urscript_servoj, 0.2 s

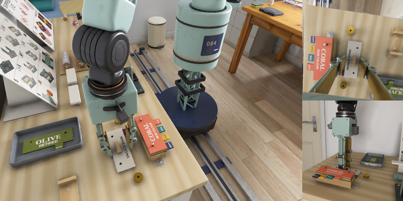R joints 51 55 94 0 31 -50, 561 -650 25, 0 0 -100, -1 -100 0, 55. Torso joints 157. Camera 933 -697 552, -68 28 -68, 38 93 1
servoj([0.8862, 0.9578, 1.6391, -0.0011, 0.5452, -0.8736])
rq_move(176)
set_torso([0.157])

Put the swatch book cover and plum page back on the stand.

servoj([0.8862, 0.9520, 1.6411, -0.0009, 0.5480, -0.8739])
rq_move(192)
